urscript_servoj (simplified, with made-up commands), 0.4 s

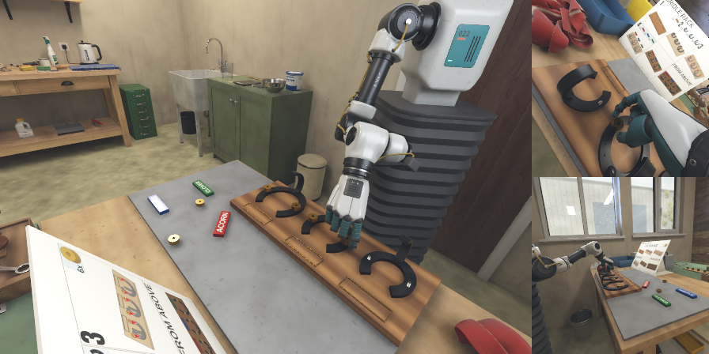R joints 9 16 99 3 -73 23, 488 -351 53, 0 1 -100, 94 -34 0, 10, tips 2 30 124, 28 65 126, 6 45 70, -10 41 63, -22 41 56. Torso joints 442. Base. Camera 928 -525 447, -87 -3 -50, -7 100 5
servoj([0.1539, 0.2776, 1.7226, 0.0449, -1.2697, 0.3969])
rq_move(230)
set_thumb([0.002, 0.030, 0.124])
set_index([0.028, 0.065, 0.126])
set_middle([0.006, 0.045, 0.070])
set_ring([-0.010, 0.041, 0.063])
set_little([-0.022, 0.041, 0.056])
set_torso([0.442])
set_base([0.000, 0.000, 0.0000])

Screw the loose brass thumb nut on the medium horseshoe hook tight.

rq_move(255)
set_thumb([0.008, 0.044, 0.123])
set_index([0.024, 0.051, 0.123])
set_middle([0.006, 0.045, 0.069])
set_base([0.000, 0.000, -0.0001])
